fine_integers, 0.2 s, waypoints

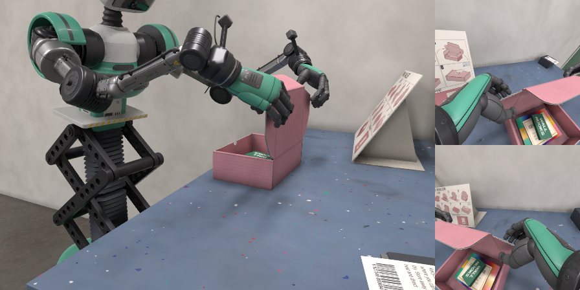R 718 -106 975, -15 71 -69, 98 19 -2, 31, tips 15 23 124, 21 69 126, 4 69 125, -12 70 122, -27 72 109. L 687 181 974, 0 -72 -69, -100 -2 2, 31, tips 15 -24 124, 21 -70 125, 4 -70 125, -12 -70 121, -28 -72 109. Base. Camera 1051 -776 1089, -56 79 -25, 82 58 1
71814,-10572,97533,-15508,-18738,-6448,3088,1538,2333,12426,2120,6929,12556,372,6914,12518,-1230,6996,12177,-2704,7221,10906,68746,18138,97406,17677,-17179,7354,3145,1522,-2362,12412,2063,-6964,12532,423,-7049,12498,-1215,-7044,12116,-2769,-7196,10890,0,0,0

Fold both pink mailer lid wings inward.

71814,-10592,97546,-15511,-18737,-6447,2312,1538,2733,12426,2120,6329,12556,372,6414,12518,-1230,6496,12177,-2704,6721,10906,68741,18158,97414,17679,-17179,7353,2434,1521,-2762,12411,2063,-6465,12532,423,-6649,12498,-1215,-6644,12116,-2770,-6696,10890,5,-5,1
